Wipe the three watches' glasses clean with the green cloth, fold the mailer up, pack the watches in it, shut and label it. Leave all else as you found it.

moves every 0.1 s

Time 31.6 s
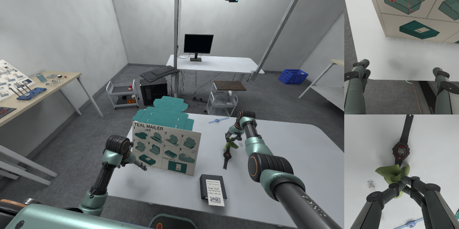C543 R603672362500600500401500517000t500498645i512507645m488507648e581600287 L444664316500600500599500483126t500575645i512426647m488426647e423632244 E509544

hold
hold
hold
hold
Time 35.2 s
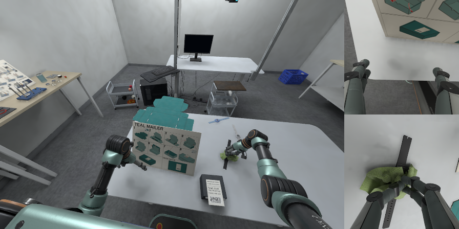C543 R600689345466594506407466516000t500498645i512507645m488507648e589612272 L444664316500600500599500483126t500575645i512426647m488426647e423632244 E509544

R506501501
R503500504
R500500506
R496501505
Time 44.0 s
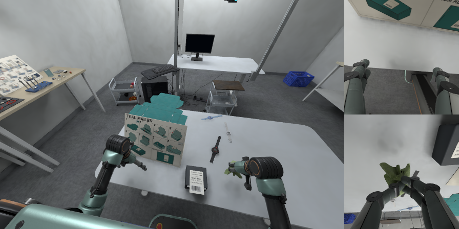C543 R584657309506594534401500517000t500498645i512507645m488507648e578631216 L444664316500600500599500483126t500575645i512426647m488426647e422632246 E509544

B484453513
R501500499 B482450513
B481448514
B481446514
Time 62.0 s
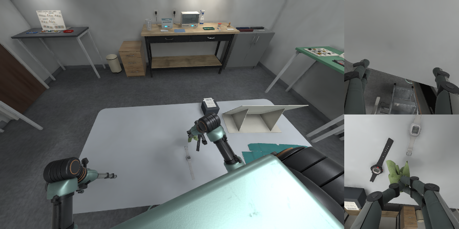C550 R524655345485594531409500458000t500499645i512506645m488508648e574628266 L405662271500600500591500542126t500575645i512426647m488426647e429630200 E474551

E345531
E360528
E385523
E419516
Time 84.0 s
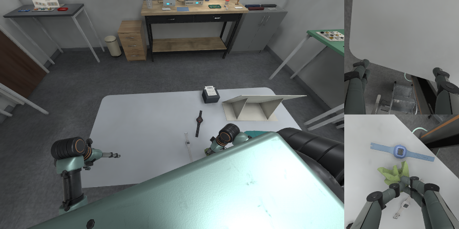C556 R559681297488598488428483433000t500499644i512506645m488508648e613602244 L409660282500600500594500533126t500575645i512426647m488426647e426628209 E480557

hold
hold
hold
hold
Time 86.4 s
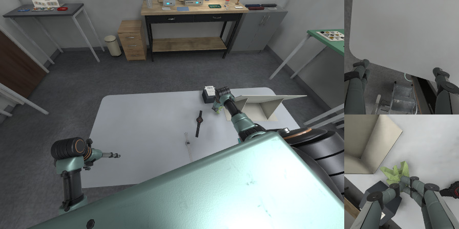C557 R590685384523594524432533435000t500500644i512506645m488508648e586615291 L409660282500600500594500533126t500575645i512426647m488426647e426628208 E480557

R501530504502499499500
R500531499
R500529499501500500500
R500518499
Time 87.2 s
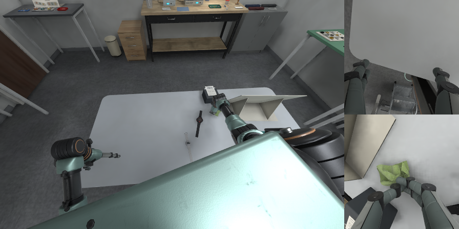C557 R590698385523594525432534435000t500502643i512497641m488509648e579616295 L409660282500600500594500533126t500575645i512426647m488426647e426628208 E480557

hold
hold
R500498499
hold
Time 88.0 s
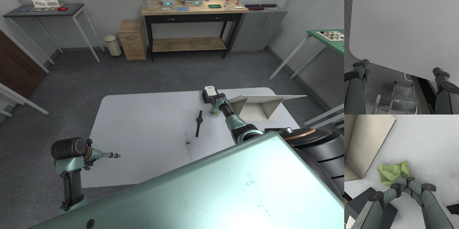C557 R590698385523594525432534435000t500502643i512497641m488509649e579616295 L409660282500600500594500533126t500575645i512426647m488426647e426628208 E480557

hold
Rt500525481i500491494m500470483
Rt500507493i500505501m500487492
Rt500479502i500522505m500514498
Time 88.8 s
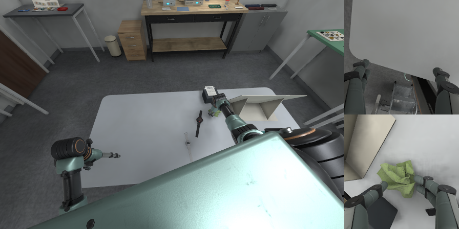C557 R590698385523594525432534435059t500460645i512535646m488539646e579616295 L409660282500600500594500533126t500575645i512426647m488426647e426628208 E480557

Rt500497500m500501500
hold
Rt500501500
hold
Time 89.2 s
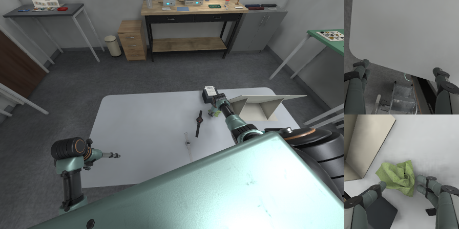C557 R590698385523594525432534435062t500460645i512539646m488539646e579616295 L409660282500600500594500533126t500575645i512426647m488426647e426628208 E480557

hold
hold
hold
hold
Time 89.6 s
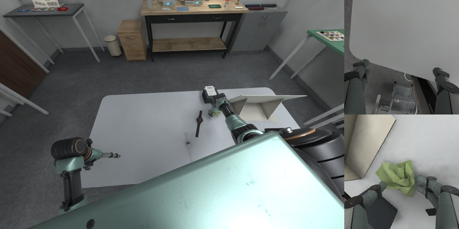C557 R590698385523594525432534435061t500460645i512539646m488539646e579616295 L409660282500600500594500533126t500575645i512426647m488426647e426628208 E480557

hold
R500496499
R500489499
R500481499
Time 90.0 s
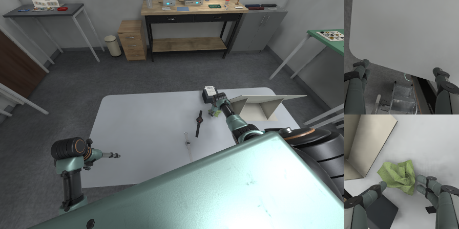C557 R590695385523594525432534435061t500460645i512539646m488539646e580616294 L409660282500600500594500533126t500575645i512426647m488426647e426628208 E480557

R500475499
R500470499
R500461499
R500459500
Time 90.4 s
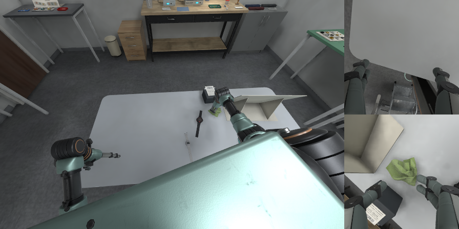C557 R590682385523594526432534435061t500460645i512539646m488539646e585615292 L409660282500600500594500533126t500575645i512426647m488426647e426628208 E480557

R501472499
R500490499
hold
hold
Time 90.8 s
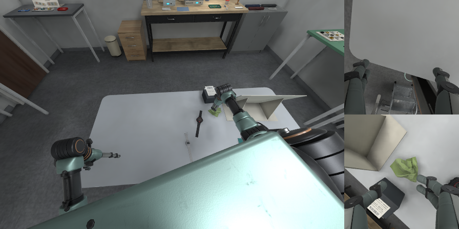C557 R590678385523594525432534435061t500460645i512539646m488539646e588614292 L409660282500600500594500533126t500575645i512426647m488426647e426628208 E480557

hold
hold
Rt500497501i500503501m500503501
Rt500487503i500513503m500513503
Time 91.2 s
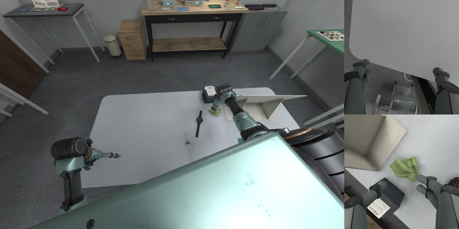C557 R590678385523594525432534435065t500458646i512541647m488541647e588614292 L409660282500600500594500533126t500575645i512426647m488426647e426628208 E480557

Rt500478503i500523502m500520502
Rt500471499i500524500m500528499
Rt500480498i500523498m500522498
Rt500488498m500515498
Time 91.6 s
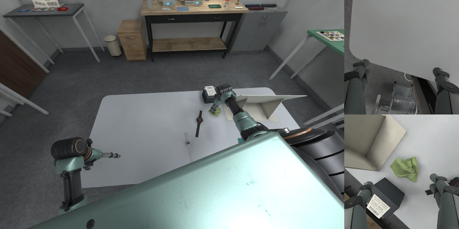C557 R590678385523594525432534435124t500429647i512570648m488570648e588614292 L409660282500600500594500533126t500575645i512426647m488426647e426628208 E480557

Rt500494498i500507498
Rt500497499m500502499
Rt500500499i500499500m500498500
R494500496500505501500t500510500i500491500m500490500
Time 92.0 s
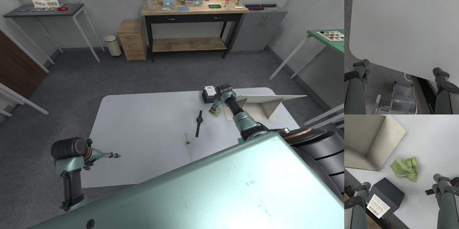C557 R590678385523594525432534435126t500427645i512573647m488572647e588614292 L409660282500600500594500533126t500575645i512426647m488426647e426628208 E480557

R487501491499512504500t500512500i500488500m500489500
R481502488498517506500t500511500i500489500m500490500
R480502487498519506500t500508499i500490499m500490499
R479502487498519506500t500506500i500489500m500490500
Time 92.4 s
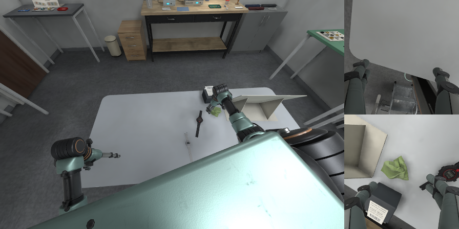C557 R583679381521596519418528450102t500440646i512559647m488559647e584616292 L409660282500600500594500533126t500575645i512426647m488426647e426628208 E480557

R480503487498518506500t500505500i500489500m500490500
R480503487498518506500t500506500i500488499m500489500
R480503487498519506500t500507500i500489495m500489497
R480502487498519506500t500508500i500488490m500489493
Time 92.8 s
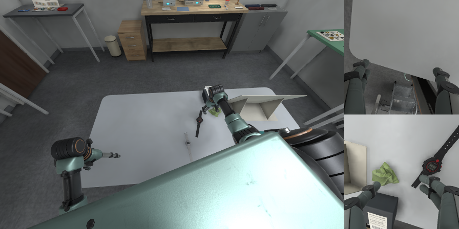C557 R574681376516598511405518476077t500448646i512542644m488544645e580617291 L409660282500600500594500533126t500575645i512426647m488426647e426628208 E480557

R480503487498518506500t500508499i500487485m500488486
R480503487497518506500t500508496i500489489m500488487
R480503487498518507500t500509493i500490494m500489491
R480502487498518507500t500509489i500497498m500491496
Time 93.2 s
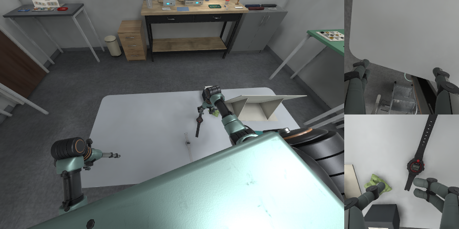C557 R566682371509599505400509501051t500460640i512528631m488529631e577619291 L409660282500600500594500533126t500575645i512426647m488426647e426628208 E480557

R481503486498519506500t500512488i500495500m500497499
R481503487498518506500t500510491i500497500m500497500
R481503487498518506500t500508495i500497500m500498500
R485501491498513505500t500506499
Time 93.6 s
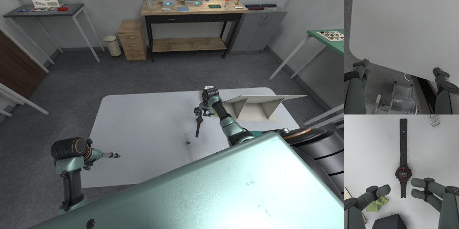C557 R558684366502600501403502523037t500471629i512525631m488525631e576621288 L409660282500600500594500533126t500575645i512426647m488426647e426628208 E480557

R494500495t500497504i500497499m500497499
R499499498500501501500t500502500i500499500m500499500
hold
Ri500501500
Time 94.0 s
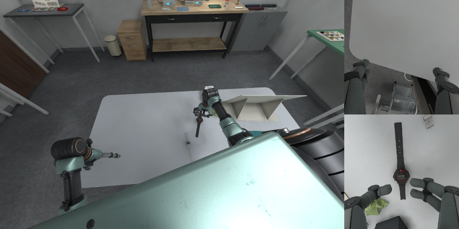C557 R557684365500600500404500529032t500474630i512523631m488523631e575621288 L409660282500600500594500533126t500575645i512426647m488426647e426628208 E480557

R499510493
R497525485500499500500
R496534480
R496535482500499500500
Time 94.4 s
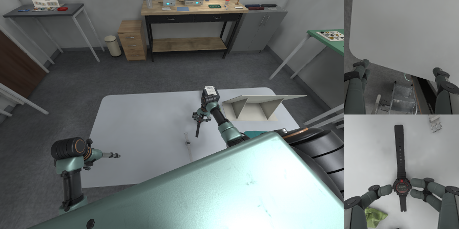C557 R556694360500600500404500528032t500474629i512524631m488524631e574623284 L409660282500600500594500533126t500575645i512426647m488426647e426628208 E480557

R497530487
R498525493
R500519498
R500515499
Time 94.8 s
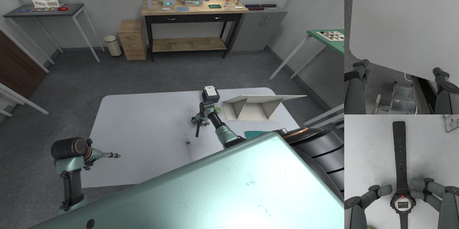C557 R555704357500600499404500527032t500474629i512524631m488524631e571624283 L409660282500600500594500533126t500575645i512426647m488426647e426628208 E480557

R500509499
R500503500
hold
Rm500501500
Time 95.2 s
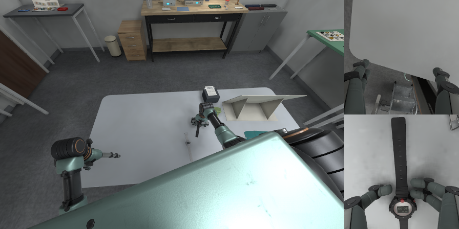C557 R555706358500600500404500527032t500474629i512524630m488523630e570624283 L409660282500600500594500533126t500575645i512426647m488426647e426628209 E480557

Rt500501500i500499500m500499500
Rt500505500i500495500m500495500
hold
Rt500504500i500495500m500495500
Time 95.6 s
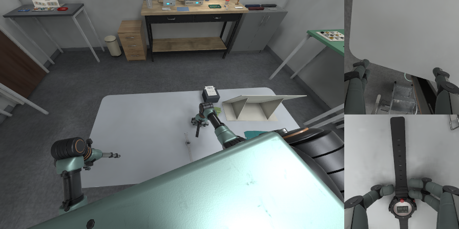C557 R555706358500600500404500527025t500478629i512520630m488520630e570624283 L409660282500600500594500533126t500575645i512426647m488426647e426628209 E480557

Rt500503500i500495500m500495500
Ri500495500m500495500
Rt500498500i500495500m500501500
Ri500495500
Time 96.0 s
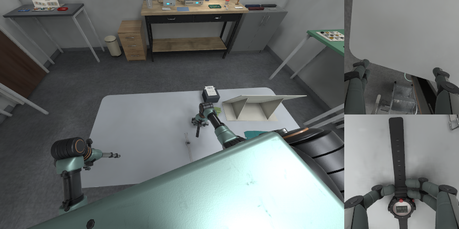C557 R555706358500600500404500527020t500479630i512514630m488518631e570624283 L409660282500600500594500533126t500575645i512426647m488426647e426628209 E480557

Ri500495500
Rt500502500i500500499m500499500
Rt500505499i500499499m500497499
Rt500505498m500496499
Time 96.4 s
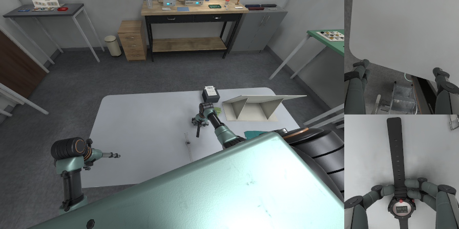C557 R555706358500600500404500527019t500479629i512514630m488517630e570624283 L409660282500600500594500533126t500575645i512426647m488426647e426628209 E480557

Ri500497499
Rt500504499
hold
hold
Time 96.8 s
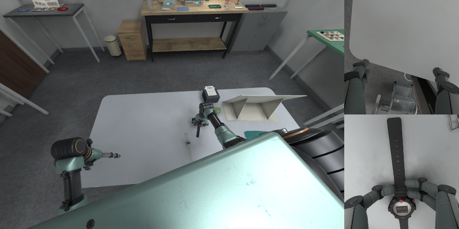C557 R555706358500600500404500527018t500480629i512514631m488517630e570624283 L409660282500600500594500533126t500575645i512426647m488426647e426628209 E480557

hold
hold
hold
hold
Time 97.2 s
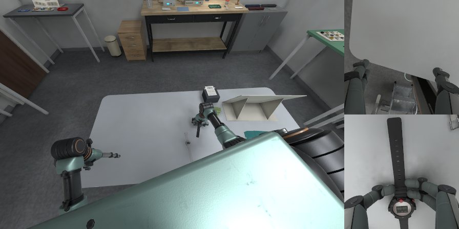C557 R555706358500600500404500527018t500480629i512514631m488517630e570624283 L409660282500600500594500533126t500575645i512426647m488426647e426628209 E480557

Rt500504498i500496498m500497499
R500499499t500507497i500494497m500495498
R500495499t500508496i500493496m500494497
R500491499t500509496i500492496m500493497
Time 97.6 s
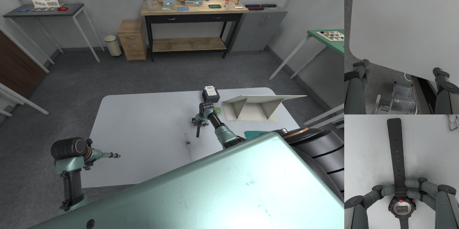C557 R555705357500600500404500527018t500480630i512514631m488517630e570624283 L409660282500600500594500533126t500575645i512426647m488426647e426628208 E480557

R501488500
R500487499m500494498
R500484499
R500478499
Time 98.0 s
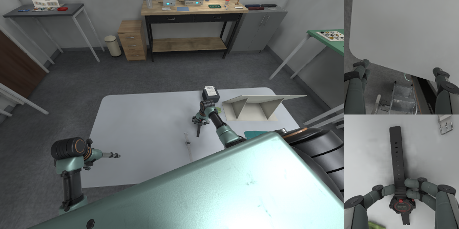C557 R555699358500600500404500527017t500480630i512513630m488516630e572624282 L409660282500600500594500533126t500575645i512426647m488426647e426628209 E480557

R500467499
R500456499
R500452500
R501453499
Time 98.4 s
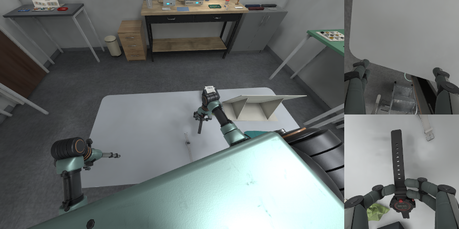C557 R555682358500600500404500527017t500480630i512513630m488516630e577623281 L409660282500600500594500533126t500575645i512426647m488426647e426628209 E480557

R500471499
hold
R500498499
R500499499
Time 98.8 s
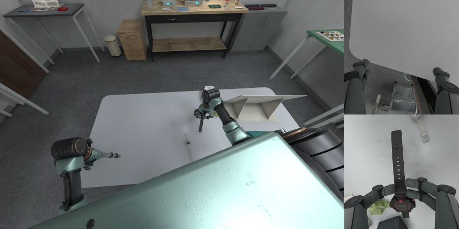C557 R555677358500600500404500527017t500480630i512513630m488516630e579622282 L409660282500600500594500533126t500575645i512426647m488426647e426628208 E480557

hold
hold
R501504519501494500500
R501510538501488500500
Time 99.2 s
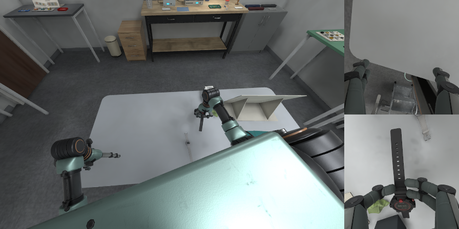C556 R555679363500600500403500522017t500480630i512513630m488516630e578622284 L409660282500600500594500533126t500575645i512426647m488426647e426628209 E480557

R501513550500485500500
R501515546500486500500
R501518530501489500500
R501522511501493499500
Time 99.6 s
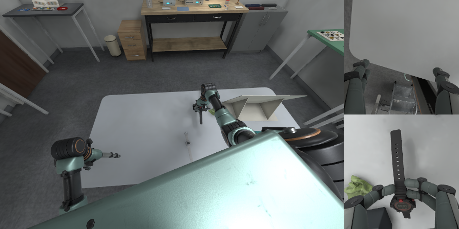C557 R556686377500600499400500505017t500480630i512513630m488516630e569617299 L410660282500600500594500533126t500575645i512426647m488426647e426628208 E480557

R501522495
R500521488501499500500
R500520486
R500519487
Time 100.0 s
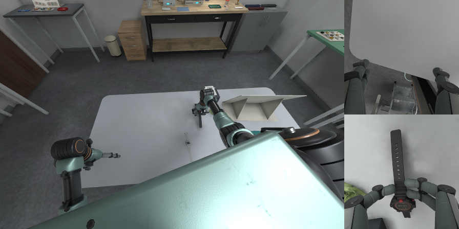C557 R556695374500600500400500503017t500480630i512513630m488516630e567618298 L409660282500600500594500533126t500575645i512426647m488426647e426628208 E480557

R500518490
R500516491
R500514492
R500513493
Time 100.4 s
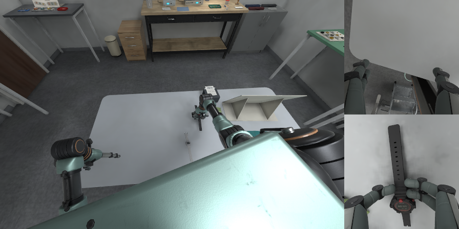C557 R556702371500600500400500504017t500480630i512513630m488516630e567619295 L409660282500600500594500533126t500575645i512426647m488426647e426628208 E480557

R500508495
hold
hold
hold
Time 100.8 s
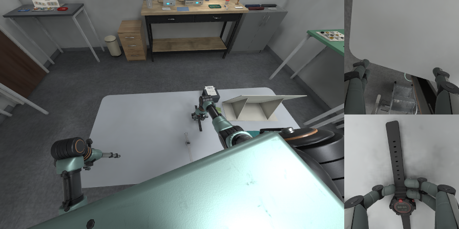C557 R556704370500600500400500504017t500480630i512513630m488516630e566620295 L409660282500600500594500533126t500575645i512426647m488426647e426628208 E480557

hold
Rt500505497i500497499m500497499
Rt500499500i500499500m500499500
Rt500498500i500502500m500502500
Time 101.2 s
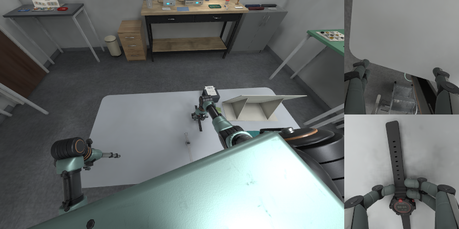C557 R556704370500600500400500504018t500480630i512513631m488516630e566620295 L409660282500600500594500533126t500575645i512426647m488426647e426628208 E480557

Rt500497500i500503500m500503500
Rt500496500i500505500m500505500
Rt500494500i500511500m500508500
Rt500496499i500509500m500506500
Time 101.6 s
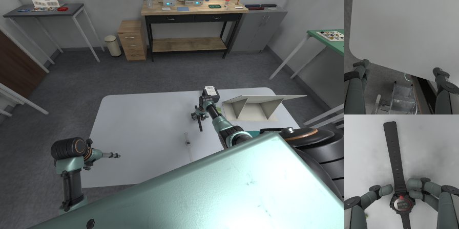C557 R556704370500600500400500504030t500474630i512521631m488522631e566620295 L409660282500600500594500533126t500575645i512426647m488426647e426628208 E480557

hold
hold
hold
Rt500501500
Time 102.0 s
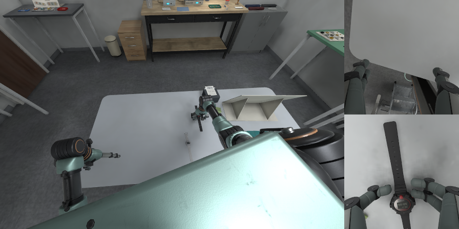C557 R556704370500600500400500504034t500473629i512525631m488525631e566620295 L409660282500600500594500533126t500575645i512426647m488426647e426628208 E480557

hold
hold
hold
hold
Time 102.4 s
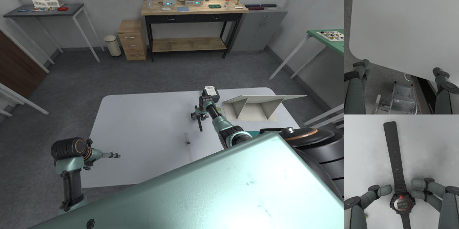C557 R556704370500600500400500504033t500474629i512525631m488525631e566620295 L409660282500600500594500533126t500575645i512426647m488426647e426628208 E480557

hold
R500493499
R500483499
R500472499
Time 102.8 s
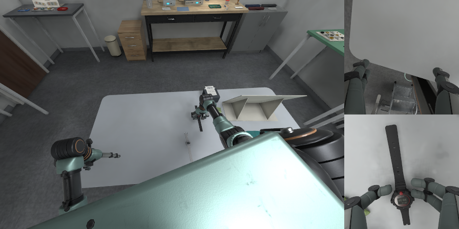C557 R556701370500600500400500504033t500474629i512525631m488525631e567620294 L409660282500600500594500533126t500575645i512426647m488426647e426628208 E480557

R500464499
R500456499
R501451499
R500458500
